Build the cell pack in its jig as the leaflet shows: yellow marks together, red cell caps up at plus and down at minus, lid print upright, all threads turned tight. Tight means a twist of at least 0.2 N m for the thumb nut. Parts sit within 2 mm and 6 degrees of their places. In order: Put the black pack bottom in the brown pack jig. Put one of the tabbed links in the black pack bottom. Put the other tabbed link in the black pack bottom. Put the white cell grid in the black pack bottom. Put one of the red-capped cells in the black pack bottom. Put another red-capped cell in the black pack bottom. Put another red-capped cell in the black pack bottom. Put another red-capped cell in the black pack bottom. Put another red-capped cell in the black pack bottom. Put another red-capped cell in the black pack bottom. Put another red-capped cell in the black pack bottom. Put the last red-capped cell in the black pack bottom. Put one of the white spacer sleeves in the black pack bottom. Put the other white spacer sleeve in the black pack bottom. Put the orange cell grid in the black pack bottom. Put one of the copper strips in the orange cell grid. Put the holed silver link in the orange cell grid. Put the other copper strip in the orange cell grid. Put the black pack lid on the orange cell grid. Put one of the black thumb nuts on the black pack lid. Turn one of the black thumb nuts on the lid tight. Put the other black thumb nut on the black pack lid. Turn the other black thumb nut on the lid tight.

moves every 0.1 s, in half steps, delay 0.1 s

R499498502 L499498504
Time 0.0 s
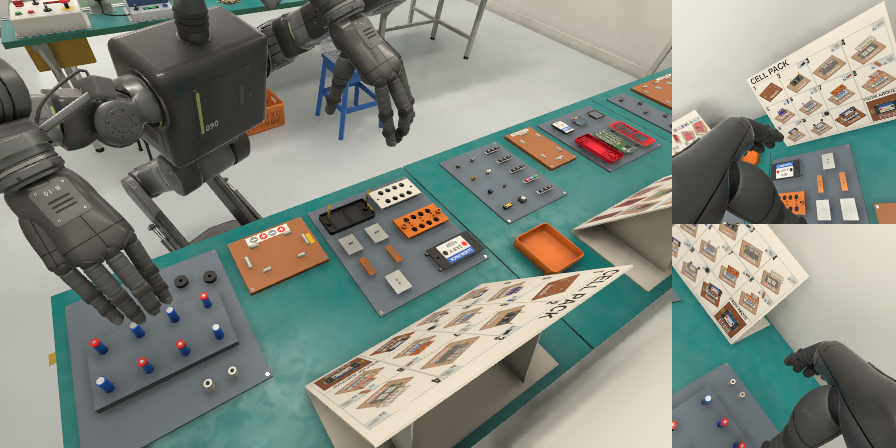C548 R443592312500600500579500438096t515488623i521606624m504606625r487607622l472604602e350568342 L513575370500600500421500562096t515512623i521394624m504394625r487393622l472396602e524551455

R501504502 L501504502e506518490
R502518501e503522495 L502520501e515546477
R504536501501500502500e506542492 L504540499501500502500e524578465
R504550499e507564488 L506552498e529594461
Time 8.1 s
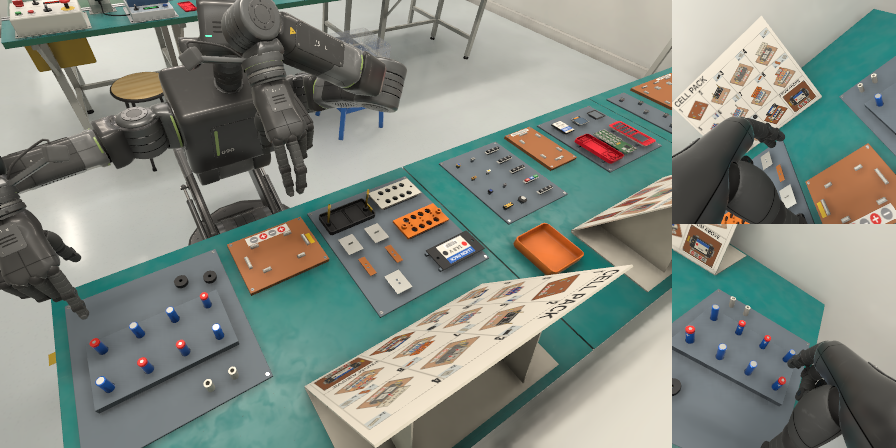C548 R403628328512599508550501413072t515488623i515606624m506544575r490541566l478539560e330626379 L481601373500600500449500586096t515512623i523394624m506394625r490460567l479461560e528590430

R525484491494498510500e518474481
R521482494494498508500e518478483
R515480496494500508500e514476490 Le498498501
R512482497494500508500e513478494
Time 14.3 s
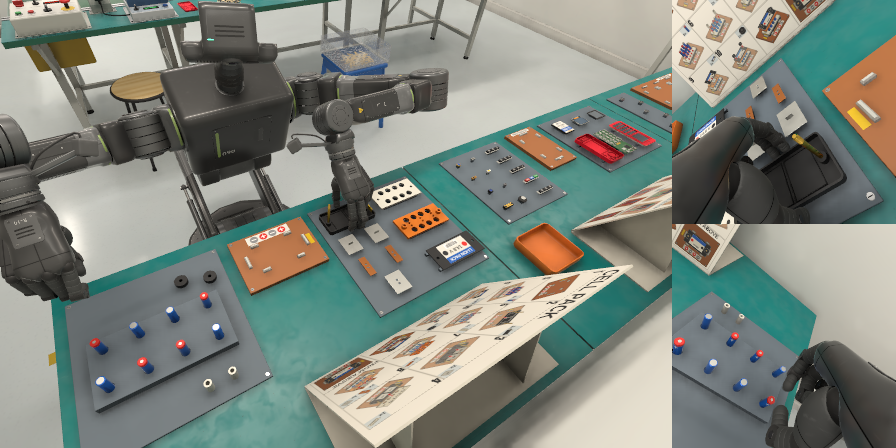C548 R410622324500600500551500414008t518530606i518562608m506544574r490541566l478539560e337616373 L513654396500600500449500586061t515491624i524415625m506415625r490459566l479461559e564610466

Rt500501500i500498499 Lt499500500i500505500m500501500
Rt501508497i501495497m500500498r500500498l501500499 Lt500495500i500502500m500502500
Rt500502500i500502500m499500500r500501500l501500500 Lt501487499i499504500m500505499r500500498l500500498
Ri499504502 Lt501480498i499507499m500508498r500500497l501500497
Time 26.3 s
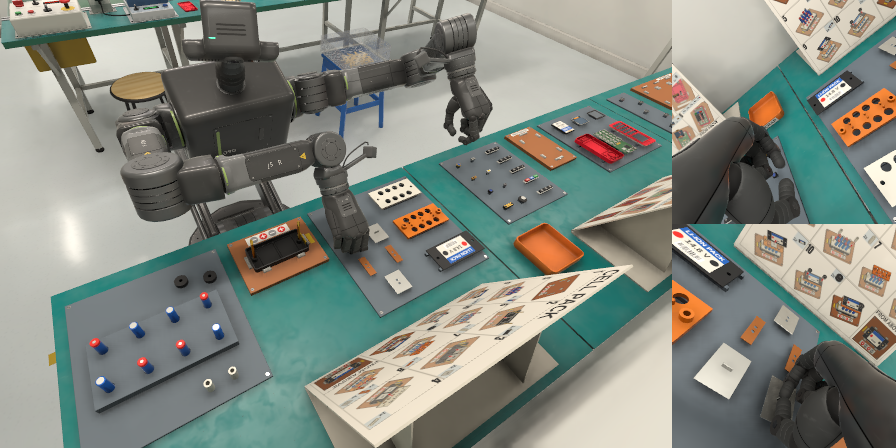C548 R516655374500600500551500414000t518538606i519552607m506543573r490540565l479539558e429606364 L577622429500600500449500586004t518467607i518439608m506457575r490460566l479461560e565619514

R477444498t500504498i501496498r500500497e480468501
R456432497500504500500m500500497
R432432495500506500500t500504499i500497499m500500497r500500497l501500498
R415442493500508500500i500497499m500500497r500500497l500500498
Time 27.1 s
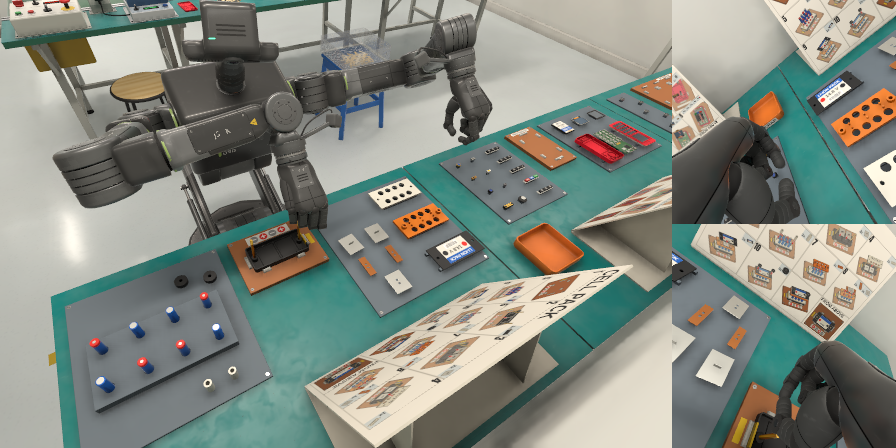C548 R490636372501600499544499410000t518539606i519550607m507544565r490540558l479540553e407595361 L577622429500600500449500586004t518467607i518439608m506457575r490460566l479461560e565619513

R437504496m500501501r499502500l500500501
R456512497500504500500t500502499i500499499m500500502r500501501
R475512498m500500502r500500502
Rm500500502
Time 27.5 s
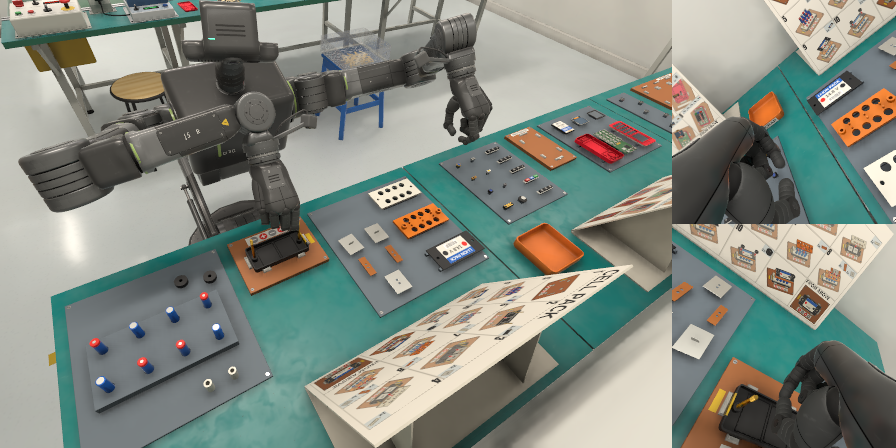C548 R481638371501600500542500409000t517539606i519551607m507544566r490541559l478540554e399597359 L577622429500600500449500586004t518467607i518439608m506457575r490460566l479461560e565619513

Rl501500501
R498498501
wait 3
R496498499
R494500500
hold
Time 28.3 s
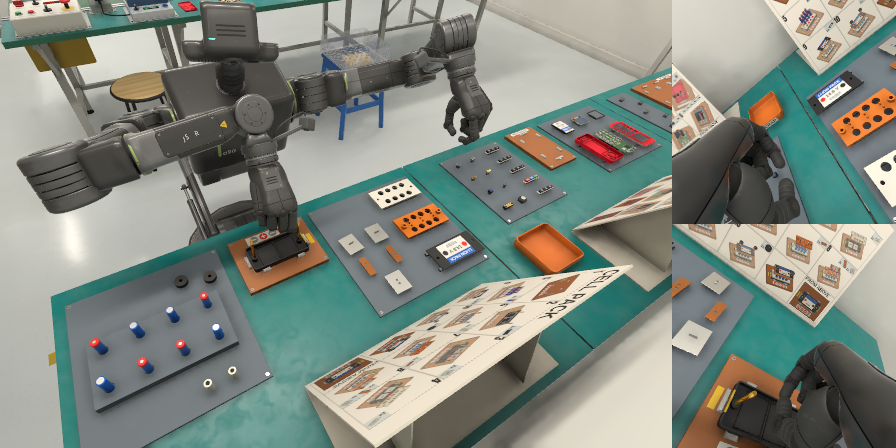C548 R481638371500600500542500409000t517539606i519551607m507544568r490541560l479540555e399597358 L577622429500600500449500586004t518467607i518439608m506457575r490460566l479461560e565619513

hold
hold
R513476501500498500500t500501499i500499499m500500501r500500501
R532458502500496500500t500498500i500504500m500500502r500500502l500500502
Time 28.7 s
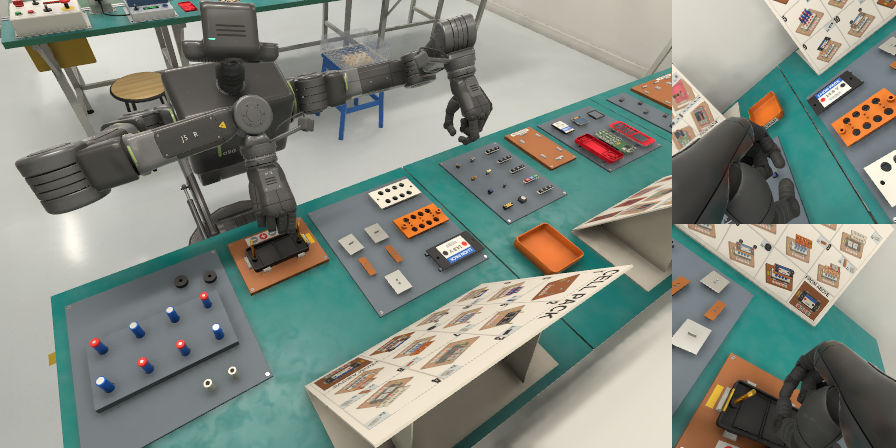C548 R481637371500600500542500409000t517539606i519551607m507544568r490541561l479540555e399597359 L577622429500600500449500586004t518467607i518439608m506457575r490460566l479461560e565619513

R560460507500492500500t500494501i499509500l500500503
R582482511500488500500t500493502i499509501m500500502r500500502e569488519
R596504510500484500500t500495501m500500502r500500502l500500502
R593520508500484500500t500498500m500500502r500500502
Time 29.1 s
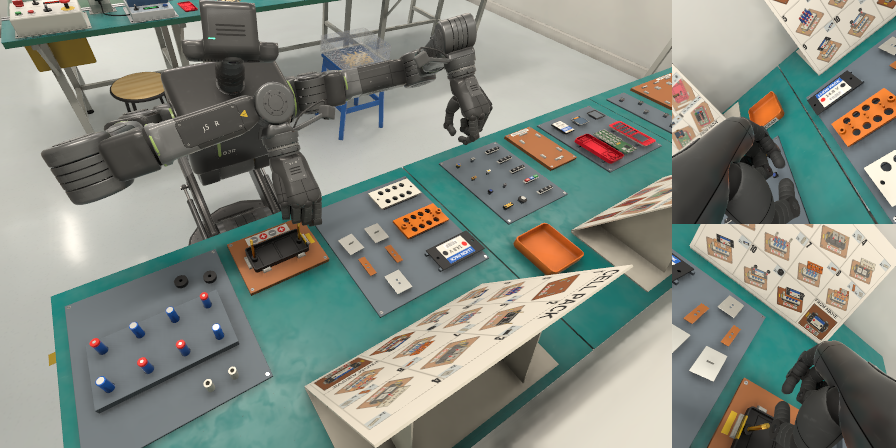C548 R496633373499600500549500413005t517533607i518561608m507544570r490541563l479540558e412594362 L577622429500600500449500586004t518467607i518439608m506457575r490460566l479461560e565619514

R587540508500486500500m499500504r500500502l500499501
R579550508499488498500
R560556507499492498500m500500502r500499501
R538556504499494498500r500499501l501500501e534530503
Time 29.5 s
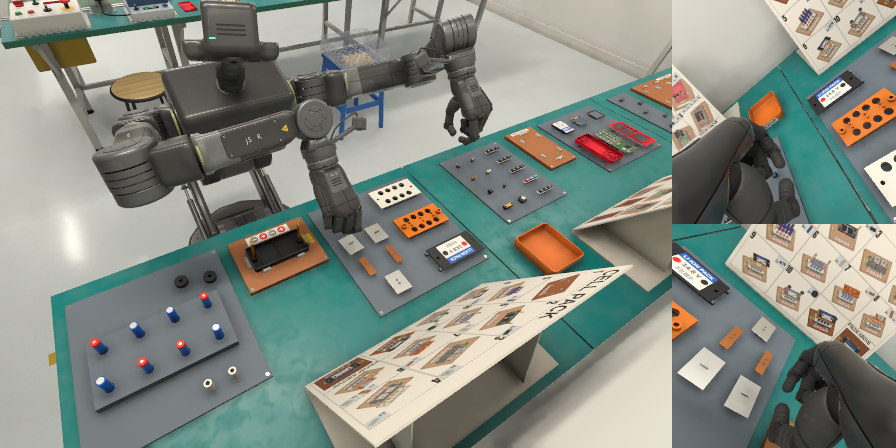C548 R513642374499600500556501417005t517532607i518561608m506544574r490541565l478539559e425600365 L577622429500600500449500586004t518467607i518439608m506457575r490460566l479461560e565619513

R519548503e519522501 Le496496501
R507536502499498498500
R501518502
hold
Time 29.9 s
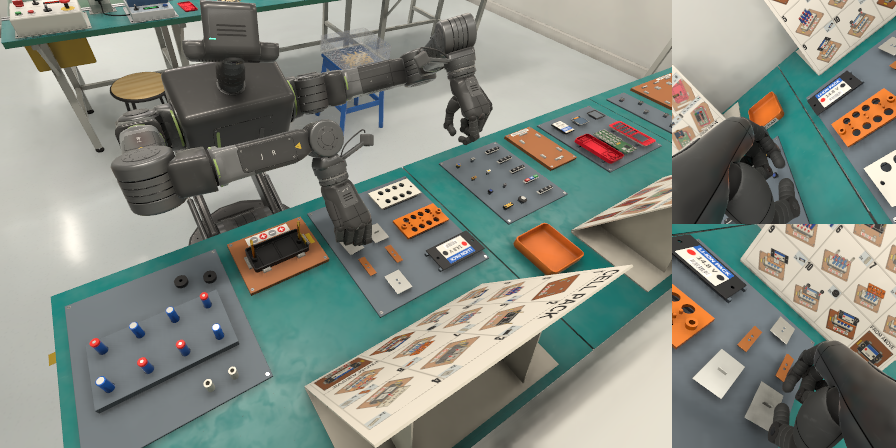C548 R516650374499600500558500418005t517532607i518561608m506544574r490540566l479539560e427603365 L577621429500600500449500586004t518467607i518439608m506457575r490460566l479461560e565619514

hold
hold
R498510499
R498522499
R498526501
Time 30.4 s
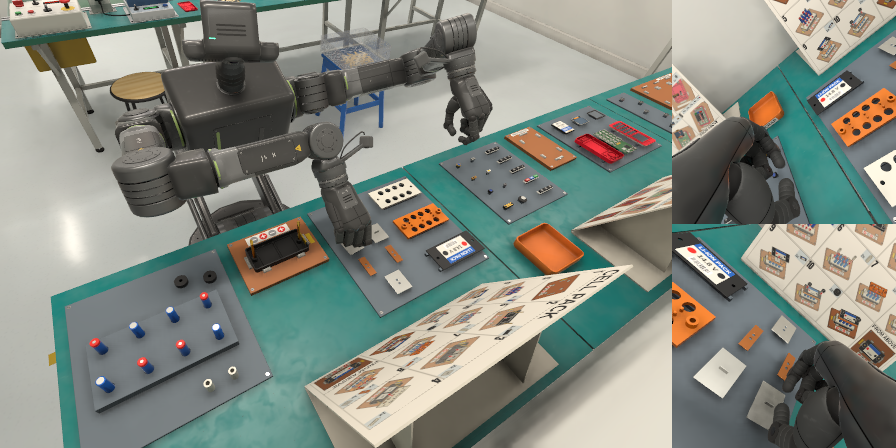C548 R516652374499600500558500418005t517532607i518561608m506544574r490540566l479539560e427605364 L577622429500600500449500586004t518467607i518439608m506457575r490460566l479461560e565619514

R498520501
R498518501
R498516501
R498510501
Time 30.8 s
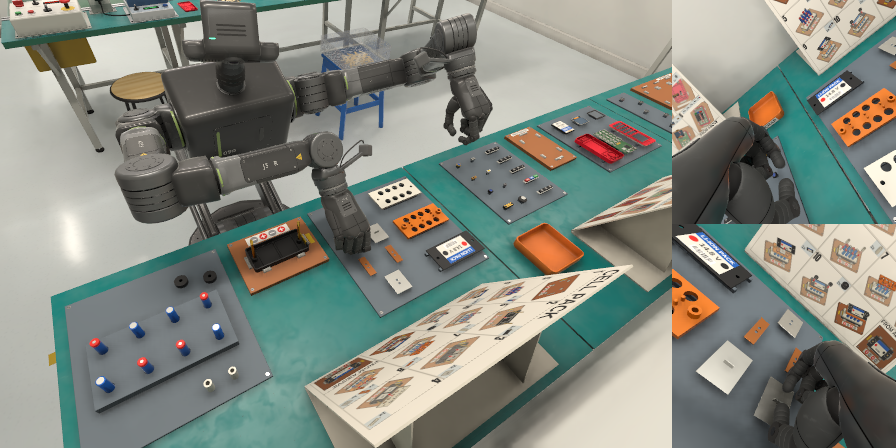C548 R516657374500600500558500418005t517532607i518561608m506544574r490540566l479539560e428607363 L577622429500600500449500586004t518467607i518439608m506457575r490460566l479461560e565619514

hold
hold
Rt500503500i500497500
Rt500505500i500495500
Ri500495500
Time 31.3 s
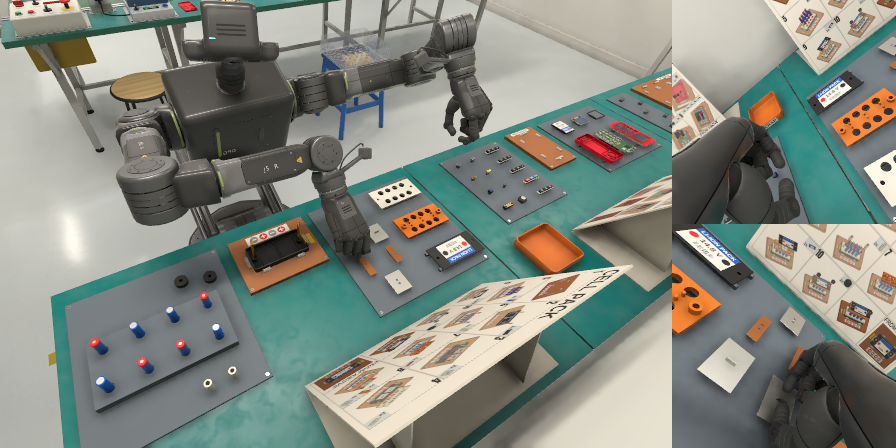C548 R516657374500600500557500418003t517534607i518560608m506544574r490540566l479539560e428607363 L577622429500600500449500586004t518467607i518439608m506457575r490460566l479461560e565619514

Ri500495500
Rt500497499i500495500
Ri500495500
Rt500500499i500499499
